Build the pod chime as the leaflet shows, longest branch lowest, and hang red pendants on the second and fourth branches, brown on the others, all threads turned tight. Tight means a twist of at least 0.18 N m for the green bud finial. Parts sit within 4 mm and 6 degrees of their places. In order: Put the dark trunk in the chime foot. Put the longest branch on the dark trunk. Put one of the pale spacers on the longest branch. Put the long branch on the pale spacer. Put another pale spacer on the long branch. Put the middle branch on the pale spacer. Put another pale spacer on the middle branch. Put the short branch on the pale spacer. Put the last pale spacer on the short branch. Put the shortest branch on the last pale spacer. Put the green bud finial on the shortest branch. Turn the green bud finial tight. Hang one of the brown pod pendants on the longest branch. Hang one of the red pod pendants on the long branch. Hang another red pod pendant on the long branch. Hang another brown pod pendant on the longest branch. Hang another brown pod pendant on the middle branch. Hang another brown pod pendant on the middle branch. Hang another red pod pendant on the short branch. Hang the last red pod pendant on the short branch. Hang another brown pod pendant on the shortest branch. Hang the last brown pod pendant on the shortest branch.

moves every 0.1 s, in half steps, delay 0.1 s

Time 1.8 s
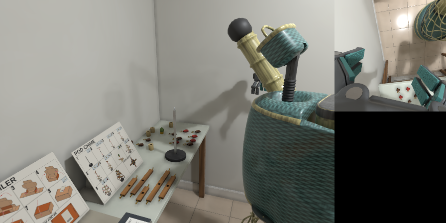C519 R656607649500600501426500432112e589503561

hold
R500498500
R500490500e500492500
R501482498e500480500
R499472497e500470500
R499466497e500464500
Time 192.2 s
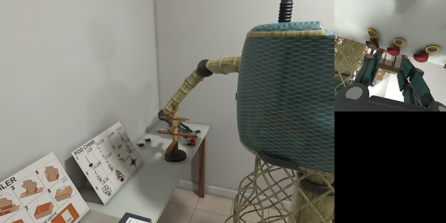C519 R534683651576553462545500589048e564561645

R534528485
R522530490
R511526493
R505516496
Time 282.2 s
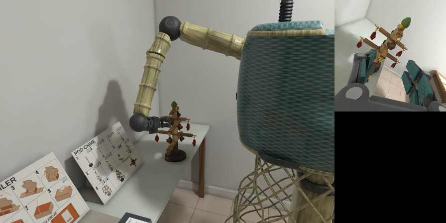C519 R486620550543540581589465470070e503498556

hold
hold
hold
hold
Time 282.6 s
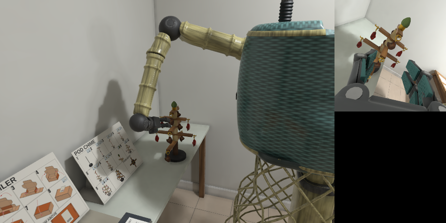C519 R486620550543540581589465470070e503498556

hold
hold
hold
hold
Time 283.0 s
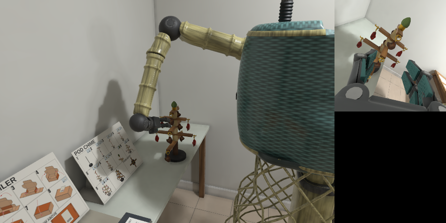C519 R486620550543540581589465470070e503498556

done
